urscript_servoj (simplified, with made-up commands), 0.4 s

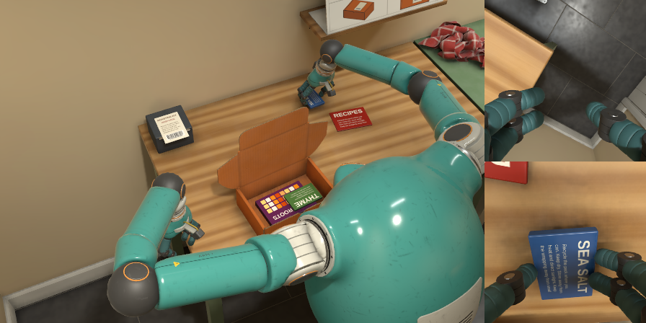R joints 69 46 -50 62 65 -74 -58, 642 -286 34, 25 2 -97, 10 99 5, 47, tips 0 -33 145, 12 33 146, -12 28 146. L joints 28 108 -26 132 98 -72 -27, 300 378 138, -1 0 -100, -35 94 0, 36, tips 0 27 146, 12 -26 147, -12 -27 147. Torso joints 472. Base. Camera -435 618 1364, 55 -32 -77, -52 -85 -2
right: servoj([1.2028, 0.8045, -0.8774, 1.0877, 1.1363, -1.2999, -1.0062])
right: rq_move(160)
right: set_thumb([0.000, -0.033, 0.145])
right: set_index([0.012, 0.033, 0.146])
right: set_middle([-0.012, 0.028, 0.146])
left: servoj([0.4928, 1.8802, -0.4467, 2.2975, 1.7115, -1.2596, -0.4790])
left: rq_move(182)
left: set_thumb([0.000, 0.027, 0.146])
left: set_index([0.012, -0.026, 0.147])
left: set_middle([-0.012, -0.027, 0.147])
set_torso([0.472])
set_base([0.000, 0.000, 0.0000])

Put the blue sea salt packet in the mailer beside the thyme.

right: servoj([1.1602, 0.9254, -0.8428, 1.3578, 1.1526, -1.3915, -0.8732])
right: rq_move(189)
right: set_thumb([0.000, -0.025, 0.144])
right: set_index([0.012, 0.025, 0.145])
right: set_middle([-0.012, 0.024, 0.145])
left: servoj([0.4932, 1.8748, -0.4476, 2.2945, 1.7092, -1.2632, -0.4799])
